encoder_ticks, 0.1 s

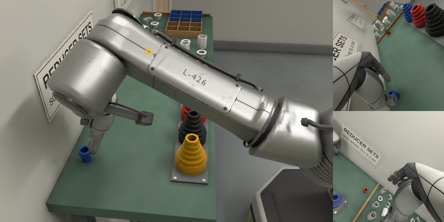R joints 106 51 -60 100 -99 97 -109, 558 -44 314, 0 0 -100, 100 0 0, 104, tips 9 -10 133, 25 112 135, 7 113 135, -11 113 131. L joints 62 48 -31 68 95 -83 -71, 777 302 63, 26 -1 -96, 1 100 -1, 19, tips 15 -26 134, 17 -75 135, 7 -47 80, -11 -44 71. Torso joints 651. Camera 632 741 469, 2 -79 -61, -100 -2 0
3257,2632,1361,3188,924,3155,806,104,9,-10,133,25,112,135,7,113,135,-11,113,131,2754,2591,1696,2818,3126,1099,1238,19,15,-26,134,17,-75,135,7,-47,80,-11,-44,71,651

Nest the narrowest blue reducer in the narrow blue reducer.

3258,2632,1362,3189,925,3156,807,104,9,-10,133,25,112,135,7,113,135,-11,113,131,2796,2547,1683,2707,3105,1103,1178,19,14,-26,134,17,-75,135,7,-47,80,-11,-44,71,651
